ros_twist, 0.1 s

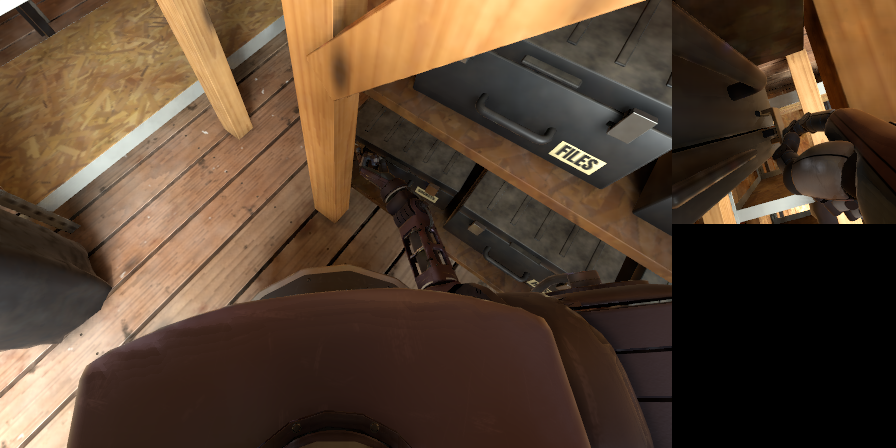R 534 -146 267, 95 -15 26, 27 84 -48, 0, tips 27 66 79, 24 93 102, 4 34 53, -8 32 49, -18 31 46. Camera 106 -6 877, 36 -3 -93, -10 -100 0

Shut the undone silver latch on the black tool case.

twist: {linear: {x: -0.093, y: -0.023, z: -0.019}, angular: {x: 0.00, y: 0.00, z: -0.09}}
gripper: {position: 0.000}
thumb: {thumb_x: 0.000, thumb_y: 0.000, thumb_z: 0.000}
index: {index_x: 0.000, index_y: 0.000, index_z: 0.000}
middle: {middle_x: 0.000, middle_y: 0.000, middle_z: 0.000}
ring: {ring_x: 0.000, ring_y: 0.000, ring_z: 0.000}
little: {little_x: 0.000, little_y: 0.000, little_z: 0.000}
